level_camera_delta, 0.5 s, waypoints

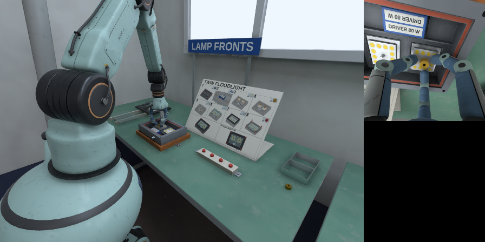R -121 393 843, 0 100 1, -38 -1 93, 28, tips 0 -22 147, 19 11 147, -19 11 147. Base. Camera 450, 0 41 91, 100 1 0

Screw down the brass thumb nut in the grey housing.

R500500500500375498501i500500500m500500500
